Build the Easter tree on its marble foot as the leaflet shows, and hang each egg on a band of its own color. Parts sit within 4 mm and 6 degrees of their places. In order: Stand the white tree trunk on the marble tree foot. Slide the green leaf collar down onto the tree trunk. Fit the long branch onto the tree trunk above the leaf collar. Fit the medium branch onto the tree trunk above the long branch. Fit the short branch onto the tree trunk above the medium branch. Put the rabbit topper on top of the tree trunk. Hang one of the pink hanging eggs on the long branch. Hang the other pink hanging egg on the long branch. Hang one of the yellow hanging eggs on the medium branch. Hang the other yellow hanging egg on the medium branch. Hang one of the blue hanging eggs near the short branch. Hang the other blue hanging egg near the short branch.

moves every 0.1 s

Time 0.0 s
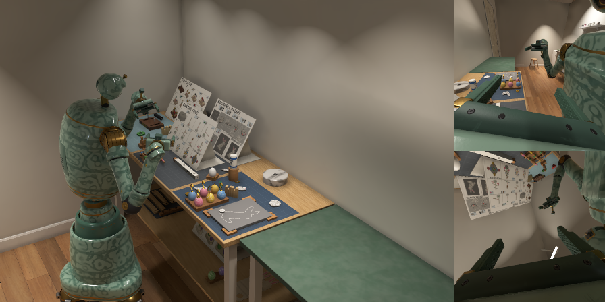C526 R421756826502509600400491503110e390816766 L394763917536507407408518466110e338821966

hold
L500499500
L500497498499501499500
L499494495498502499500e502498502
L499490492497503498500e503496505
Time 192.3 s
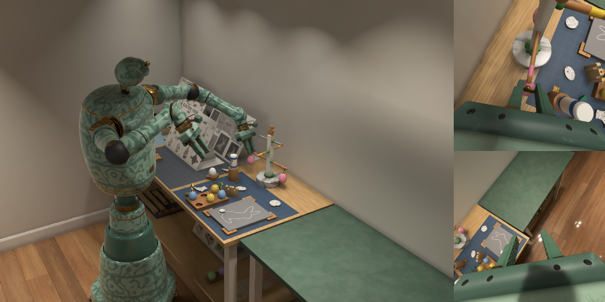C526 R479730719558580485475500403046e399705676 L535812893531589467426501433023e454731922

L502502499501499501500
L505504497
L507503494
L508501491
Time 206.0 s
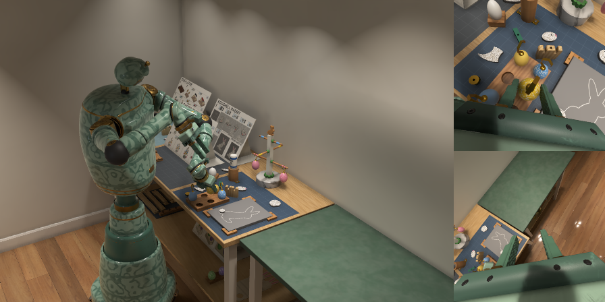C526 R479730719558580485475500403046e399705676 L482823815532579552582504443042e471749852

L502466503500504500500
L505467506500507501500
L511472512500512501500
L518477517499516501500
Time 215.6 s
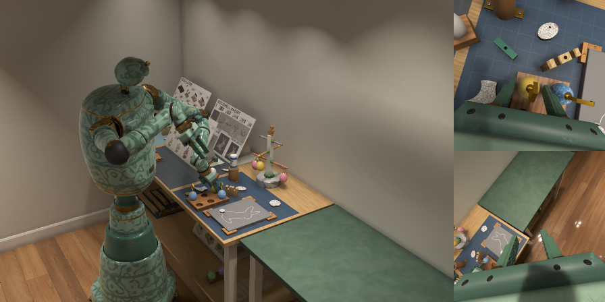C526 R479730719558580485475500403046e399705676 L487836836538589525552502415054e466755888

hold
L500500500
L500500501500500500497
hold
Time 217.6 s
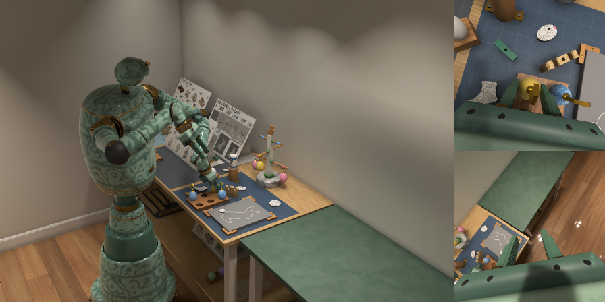C526 R479730719558580485475500403046e399705676 L487835836538589525552502415042e466754888

L499470501
L500467501500500500500
L500466501
L500462501498496500500e508477506
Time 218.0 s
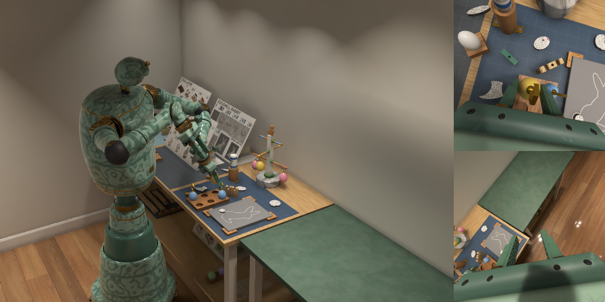C526 R479730719558580485475500403046e399705676 L487820836538589524552501415042e469747891

L501459503496492499500
L503459504494488498500
L504461505492484497500
L505463507491483497500
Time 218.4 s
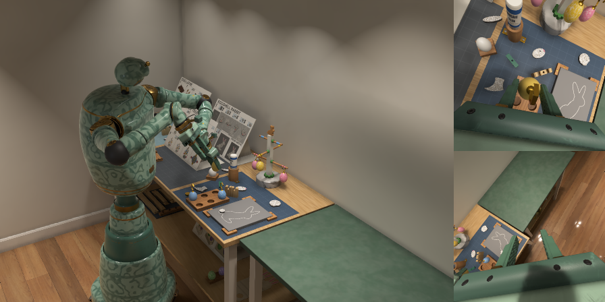C526 R479730719558580485475500403046e399705676 L488804837538590523563493423042e471737896

L506465508491484497500
L507467508492484498500
L508469509492483498500
L509471510491483498500
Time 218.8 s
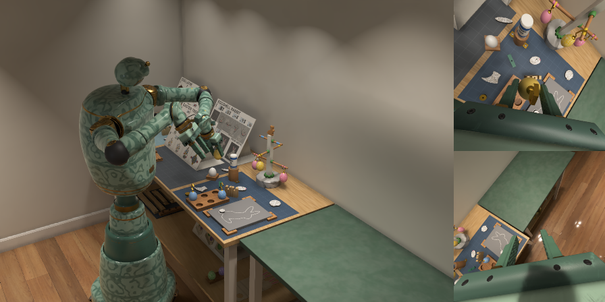C526 R479730719558580485475500403046e399705676 L492787841536591519582479446042e469727902

L509472511491484498500
L509473511492484498500
L510474511492483498500
L511476512492483498500
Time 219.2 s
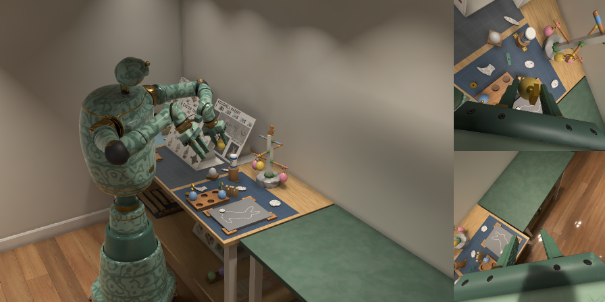C526 R479730719558580485475500403046e399705676 L495777845535592516590471468042e466720909

L511477513491484498500
L511478514491484498500
L511479514492484498500
L512480514492483499500
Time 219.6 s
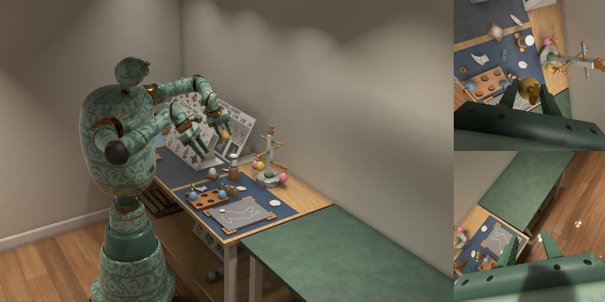C526 R479730719558580485475500403046e399705676 L501766852535593512594465500042e462716915

L513481514492483499500
L513481515492484499500
L513482515492484499500
L513483516492483499500
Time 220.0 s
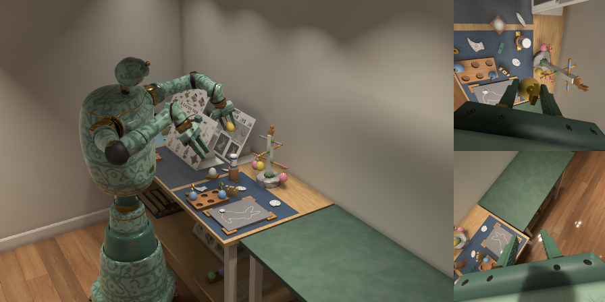C526 R479730719558580485475500403046e399705676 L507758859534594509589465528042e458713919

L514484517491483499500
L515484516491484499500
L514484517492484499500
L514485517492483499500
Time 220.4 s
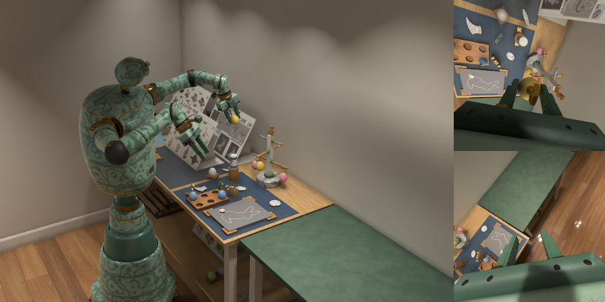C526 R479730719558580485475500403046e399705676 L512752865533594506580469551042e455712922

L515486517492483500500
L515487518492483500500
L516488519492483500500
L516488519492483500500
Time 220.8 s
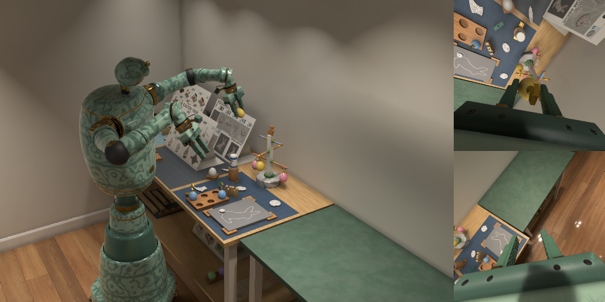C526 R479730719558580485475500403046e399705676 L520745874532595503560477576042e453710923

L516489519492484500500
L517490519492484500500
L517490519492483500500
L517491520492483500500
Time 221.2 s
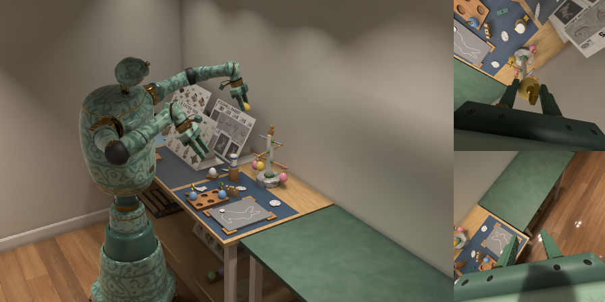C526 R479730719558580485475500403046e399705676 L527741883532595499539488591042e453710924

L517492521492483500500
L517493521493483501500
L518493521493483501500
L519494522492483501500
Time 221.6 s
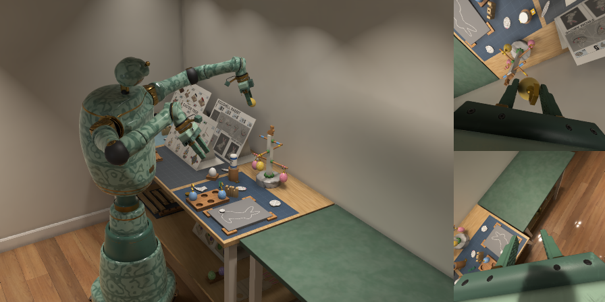C526 R479730719558580485475500403046e399705676 L535738892531595497513499599042e455708922

L519495523492483501500
L519496524493483501500
L519497523493483501500
L519498522493484501500
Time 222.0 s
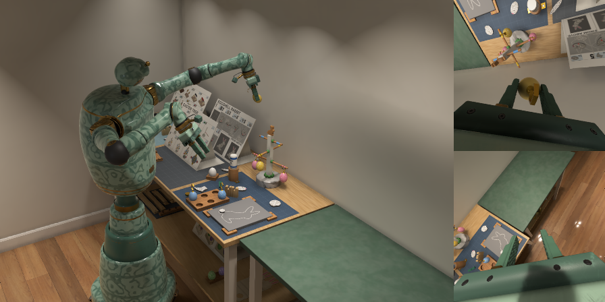C526 R479730719558580485475500403046e399705676 L543736903531595493486511598042e459707918

L517499521494486501500
L512500515496490500500
L507500509498494500500
L503500505500497500500
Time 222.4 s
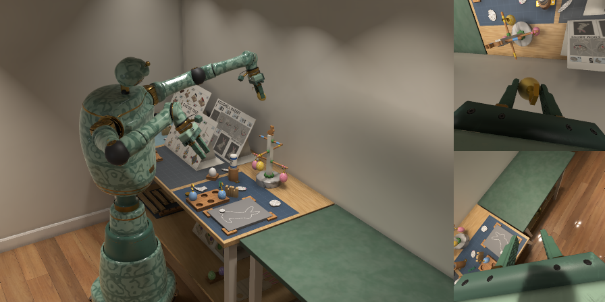C526 R479730719558580485475500403046e399705676 L549736910530595491471518594042e463706912

hold
hold
hold
B503497500
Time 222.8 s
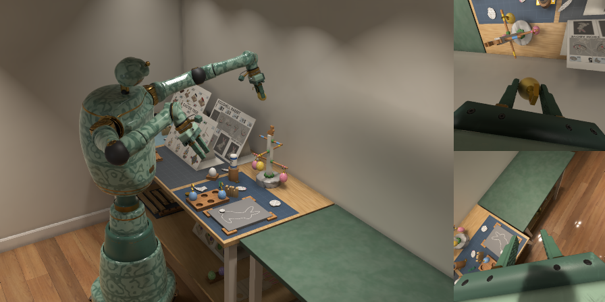C526 R479730719558580485475500403046e399705676 L549736910531595492470517594042e463706912

B508492500
B513487500
B517483500
B520480501
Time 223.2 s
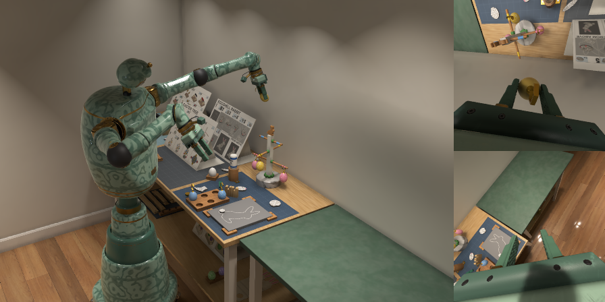C526 R482730713558580485475500403046e403705670 L553736904531595492470517594042e467706906

B523478501
B524477501
B523477500
B521479500
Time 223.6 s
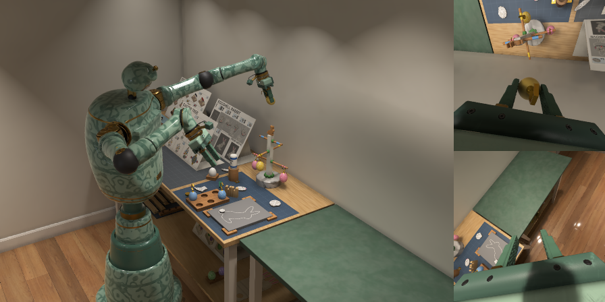C526 R489730702558580486475500403046e410705658 L559737894531595492470517594042e474706894

B517483500
B513487500
B508492501
hold
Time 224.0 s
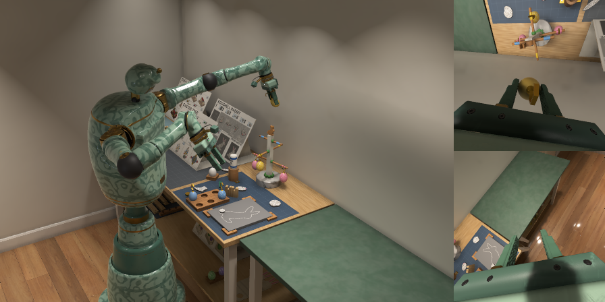C526 R495730694558580486475501403046e415705651 L564736885531595493470517594042e478706887

hold
hold
hold
hold
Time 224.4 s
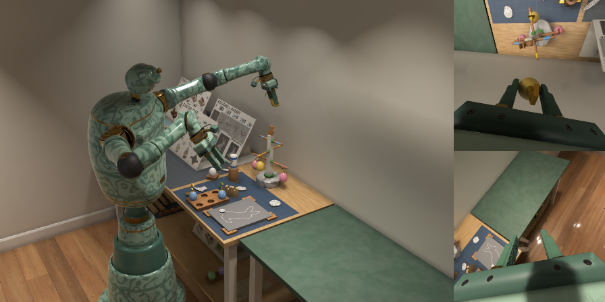C526 R495730694558580486475500403046e415705651 L564736885531595492470517594042e478706887

hold
hold
hold
R500503500 L500502500
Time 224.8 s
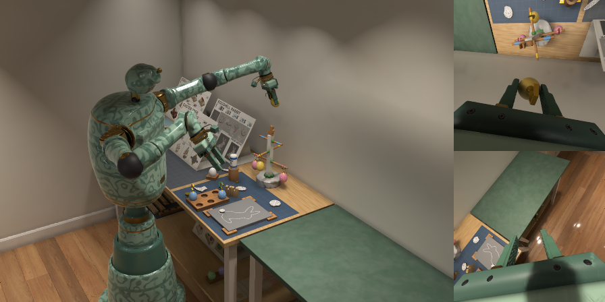C526 R495730694558580486475500403046e415705651 L564736885531595492470517594042e478706887

R500509500e501509499 L500508500e502513500
R500515500e503516499 L500515500e504524501
R501520500e504522498 L501521500e504529502
R501523499500500500500e503524498 L501524500e503531503
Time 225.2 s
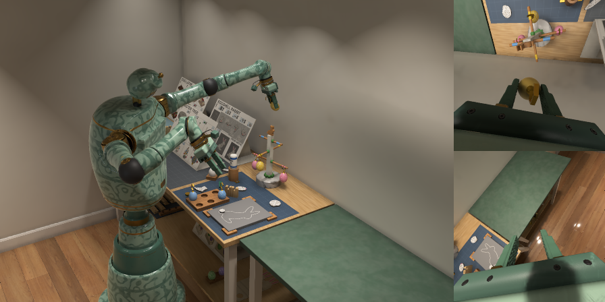C526 R495737694558580486475500403046e416712650 L564743885531595492470517594042e479714887

R500527499e503525497 L499527501e503532504
R499520500e503519497 L499520500e502523503
R499513500e502513498 L499513500e502516502
R499512500e502511498 L499512500e502515502
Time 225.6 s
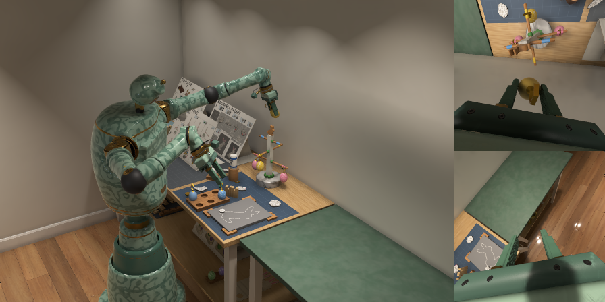C526 R495746694558580486475500403046e417721649 L564752885531595492470517594042e480725889

R500514500e502513499 L500513500500500501500e502515502
R500517500e503518498 L500516500e503519502
R500521500e504522498 L500521500e502526504
R500522500e504523497 L500522501e502528505
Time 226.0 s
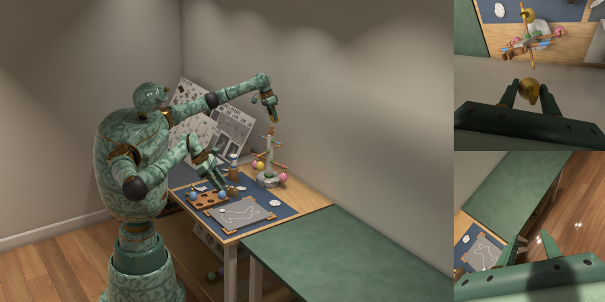C526 R495754694558580486475500403046e418728648 L565760885530595492470517594042e481734890

R499521500e504523497 L499521501e502527504
R499521500e504522497 L499521500e501527505
R499521500e504522497 L499520500e501526505
R499520500e505522497 L499519500500500500500e502526504
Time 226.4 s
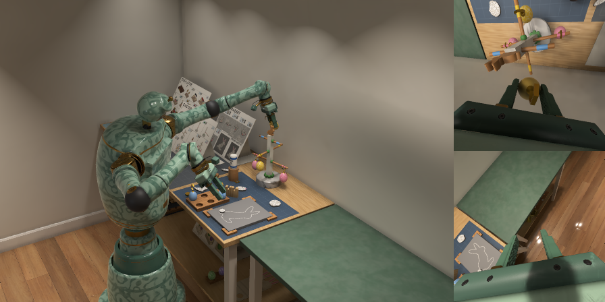C526 R495762694558580486475500403046e420739647 L565769885530595492470517594042e481746892

R499516501e505520498 L498516500e502525504
R499510501e504515498 L498511500e502520502
R498504501 L499504501500500499500e500510502
R498500500 L498499501e499501502
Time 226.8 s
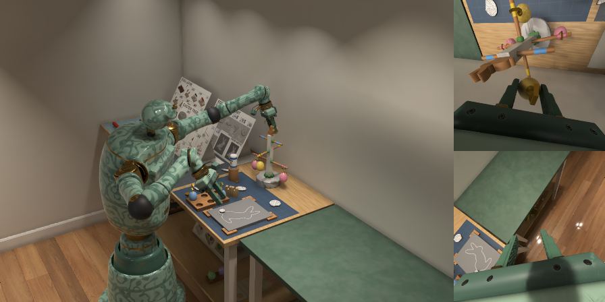C526 R495768694558580486475500403046e421745646 L564775885530595492470517594042e482754893

L498499501
hold
hold
L499500499499498501500
